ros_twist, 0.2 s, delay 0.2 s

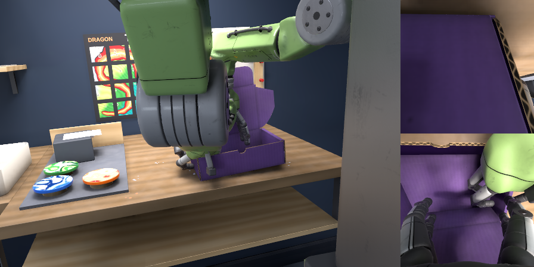R 584 36 72, 7 7 -100, -2 100 7, 126, tips 18 -74 146, 18 77 145, -18 74 147, -18 -74 147. L 585 108 19, 74 8 -67, -7 100 4, 18, tips 18 19 130, 18 -15 127, -18 -12 128, -18 20 131. Base. Camera -223 229 320, 95 -16 -26, -18 -98 -6

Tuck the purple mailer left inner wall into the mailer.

right_twist: {linear: {x: 0.022, y: 0.017, z: 0.067}, angular: {x: 0.00, y: 0.00, z: 0.00}}
right_gripper: {position: 0.104}
right_thumb: {thumb_x: 0.000, thumb_y: 0.000, thumb_z: 0.000}
right_index: {index_x: 0.000, index_y: -0.007, index_z: 0.001}
right_middle: {middle_x: 0.000, middle_y: 0.014, middle_z: -0.006}
right_ring: {ring_x: 0.000, ring_y: 0.000, ring_z: 0.000}
left_twist: {linear: {x: 0.002, y: -0.001, z: -0.001}, angular: {x: 0.00, y: 0.00, z: 0.00}}
left_gripper: {position: 0.026}
left_thumb: {thumb_x: 0.000, thumb_y: 0.005, thumb_z: 0.001}
left_index: {index_x: 0.000, index_y: 0.000, index_z: 0.000}
left_middle: {middle_x: 0.000, middle_y: -0.007, middle_z: 0.002}
left_ring: {ring_x: 0.000, ring_y: 0.007, ring_z: 0.003}
cmd_vel: {linear: {x: 0.000, y: 0.000}, angular: {z: 0.00}}
